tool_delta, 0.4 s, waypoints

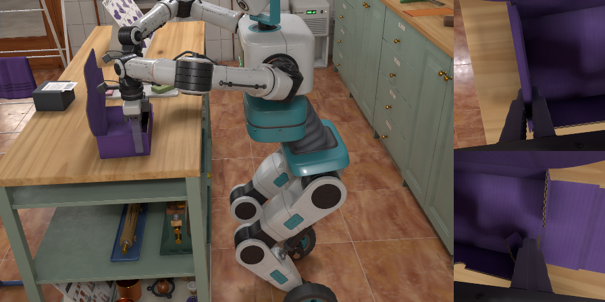R -328 720 1532, 2 98 -20, -8 20 98, 0. L -296 733 1321, -1 100 0, -9 0 100, 9. Base. Camera 762, -2 50 87, 100 4 0

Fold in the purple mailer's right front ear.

R473468506500501500500 L499500506500500501491 B500500500
